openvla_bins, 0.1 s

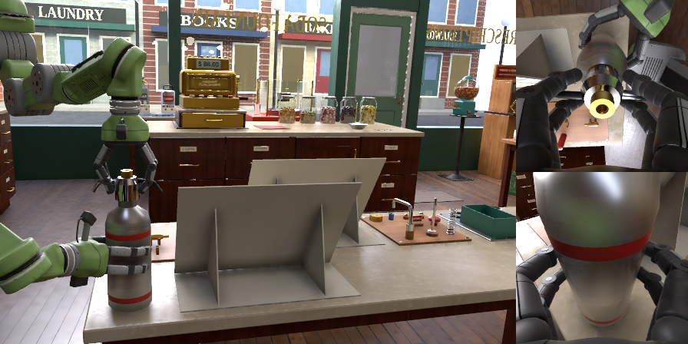R -282 175 979, 45 8 89, 88 13 -46, 86, tips 19 -52 147, 18 50 147, -18 49 147, -18 -52 147. L -274 28 957, -3 98 21, -99 0 -16, 46, tips 18 31 147, 18 -31 146, -18 -31 146, -18 31 147. Base. Camera 493, 3 -98 -21

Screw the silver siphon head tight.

128 128 128 128 128 128 144 128 128 128 128 128 128 128 128 128 128 128 128 128 128 128 128 128 128 94 128 128 128 128 128 128 128 128 128 128 128 128 128 128 128
